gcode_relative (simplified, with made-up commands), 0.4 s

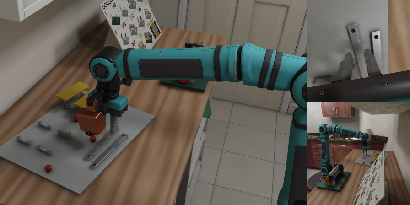R 666 106 45, 0 -1 -100, -100 -7 0, 26. Camera 91 934 807, 38 -74 -55, -87 -49 6

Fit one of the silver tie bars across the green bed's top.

G91 G1 X0.3 Y1.6 Z-3.9
